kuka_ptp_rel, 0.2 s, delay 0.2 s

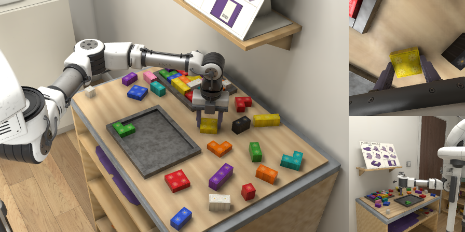R joints -46 90 91 90 -91 -89 85, 798 11 33, 0 0 -100, 77 -63 0, 54. Torso joints 642. Base. Camera 148 -792 953, 41 64 -65, 84 -54 0

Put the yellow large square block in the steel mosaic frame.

PTP_REL {A1 -1.76, A2 1.29, A3 -1.48, A4 2.70, A5 -1.33, A6 -1.35, A7 -3.35}
GRIP(43.1)
